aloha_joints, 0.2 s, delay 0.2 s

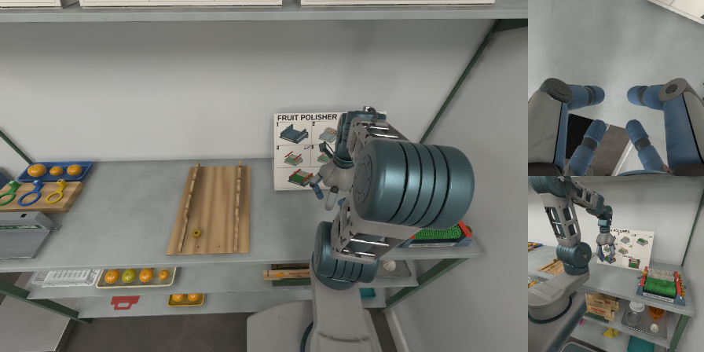R joints 7 6 -17 136 1 60 103, 446 -75 149, 0 -1 -100, -45 -89 1, 44, tips 0 -32 157, 32 0 157, 0 31 157, -31 0 157. Torso joints 588. Base. Camera 20 159 719, 68 -4 -73, -5 -100 0
[0.127, 0.098, -0.289, 2.378, 0.019, 1.047, 1.796, 0.28, 0.000, -0.032, 0.157, 0.032, 0.000, 0.157, 0.000, 0.031, 0.157, -0.031, 0.000, 0.157, 0.588, 0.000, 0.000, 0.000]

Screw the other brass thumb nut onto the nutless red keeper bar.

[-0.036, -0.110, -0.308, 2.394, -0.002, 1.053, 1.465, 0.28, 0.000, -0.032, 0.157, 0.032, 0.000, 0.157, 0.000, 0.031, 0.157, -0.032, 0.000, 0.157, 0.588, 0.000, 0.000, 0.000]
